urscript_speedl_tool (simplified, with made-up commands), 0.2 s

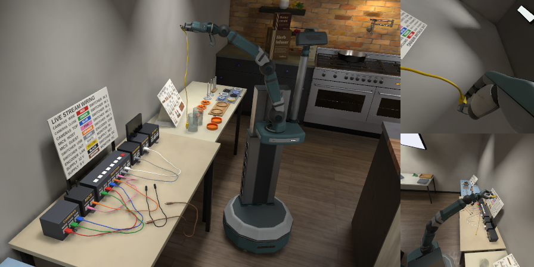R -84 373 1995, -84 18 52, -53 -48 -70, 2, tips 16 35 124, 16 59 125, 6 45 63. Base. Camera 2043, 2 48 88, 100 -3 0

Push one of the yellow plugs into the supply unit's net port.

speedl(in_tool([0.000, 0.000, 0.000, 0.00, 0.00, 0.00]), a=5)
rq_move(253)
set_thumb([-0.007, -0.001, 0.001])
set_index([0.000, 0.000, 0.000])
set_middle([0.000, 0.000, 0.000])
set_base([0.000, 0.000, 0.00])
